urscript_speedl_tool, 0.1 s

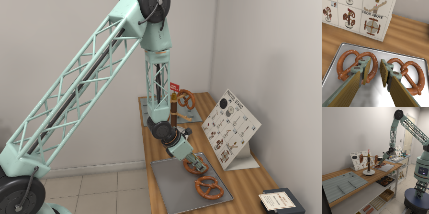R 175 799 903, 56 80 20, 33 0 -94, 29. Base. Camera 862, -1 47 88, 100 2 0

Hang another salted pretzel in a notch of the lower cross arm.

speedl(in_tool([-0.026, -0.006, 0.079, 0.00, 0.00, 0.00]), a=5)
rq_move(212)
set_base([0.000, 0.000, 0.00])
